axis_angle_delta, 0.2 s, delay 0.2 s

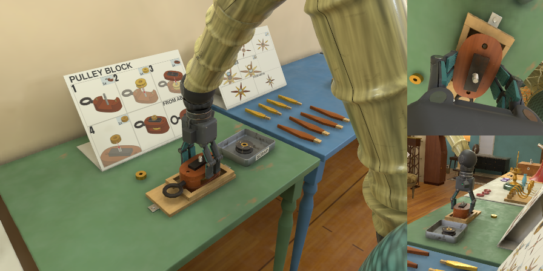R 558 -383 60, -1 0 -100, -96 29 1, 77. Camera 255 269 569, 35 -79 -50, -92 -40 -1

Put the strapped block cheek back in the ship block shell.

position: 0.0 0.0 -0.1; rotation: -0.09 -0.76 0.64 0.1; gripper: 8.9
